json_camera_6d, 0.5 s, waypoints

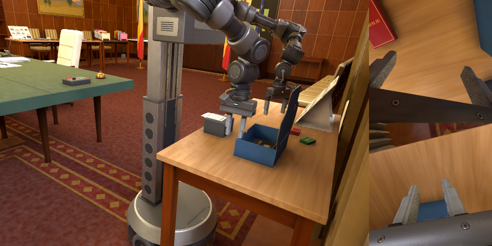R 172 33 861, -7 94 34, -85 -23 48, 35. L 453 -57 1255, -6 94 34, -91 8 -40, 101. Base. Camera 469, 7 -94 -35
{"right": {"position": [0.172, 0.033, 0.861], "rotation": [-0.528, 0.257, -0.810, -0.847, -0.235, 0.478], "gripper": 0.035}, "left": {"position": [0.453, -0.057, 1.255], "rotation": [0.399, 0.338, -0.852, -0.915, 0.082, -0.396], "gripper": 0.101}, "base": [0.000, 0.000, 0.000]}

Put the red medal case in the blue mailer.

{"right": {"position": [0.172, 0.034, 0.860], "rotation": [-0.528, 0.257, -0.810, -0.847, -0.235, 0.477], "gripper": 0.035}, "left": {"position": [0.568, -0.024, 1.303], "rotation": [0.853, 0.238, -0.465, -0.518, 0.270, -0.812], "gripper": 0.101}, "base": [0.000, 0.000, 0.000]}
